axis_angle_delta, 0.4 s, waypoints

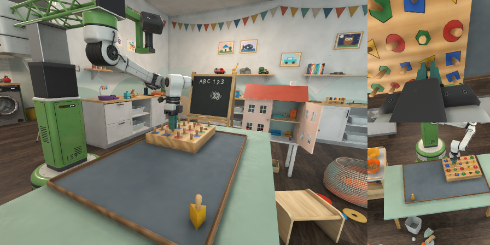R 619 147 821, 0 0 -100, -1 -100 0, 12. Base. Camera 1018 -572 1050, -41 88 -24, 90 43 3

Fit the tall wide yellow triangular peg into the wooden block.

position: 0.0 0.0 -0.1; gripper: 2.2
base: 0.0 0.0 0.0
